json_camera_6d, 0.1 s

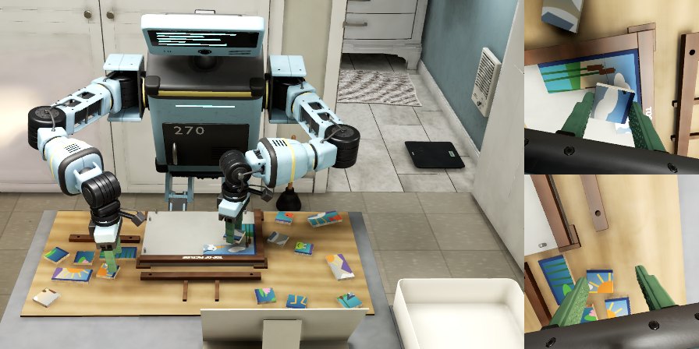R -370 210 1675, 3 84 54, 3 54 -84, 63. L -76 157 1798, -4 84 54, -33 50 -80, 47. Base. Camera 1173, 4 -84 -54
{"right": {"position": [-0.370, 0.210, 1.675], "rotation": [0.999, -0.043, 0.009, 0.031, 0.543, -0.839], "gripper": 0.063}, "left": {"position": [-0.076, 0.157, 1.798], "rotation": [0.945, 0.210, -0.253, -0.326, 0.503, -0.800], "gripper": 0.047}, "base": [0.000, 0.000, 0.000]}

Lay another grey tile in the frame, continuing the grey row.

{"right": {"position": [-0.420, 0.225, 1.656], "rotation": [0.929, -0.203, 0.311, 0.371, 0.500, -0.782], "gripper": 0.063}, "left": {"position": [-0.111, 0.161, 1.796], "rotation": [0.977, 0.146, -0.153, -0.207, 0.522, -0.827], "gripper": 0.043}, "base": [0.000, 0.000, 0.000]}
